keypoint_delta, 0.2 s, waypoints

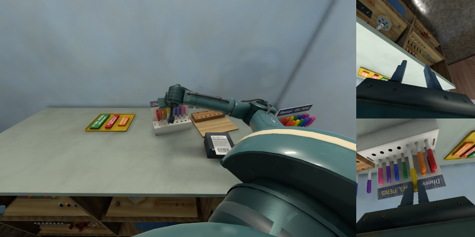R -57 313 556, -24 62 75, -96 -1 -29, 12. L -468 356 90, -21 90 37, -86 0 -50, 46. Base. Head -40 36. Camera 494, 0 58 81, 100 0 0

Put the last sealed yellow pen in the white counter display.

R500520500496501499504501501 B500500500
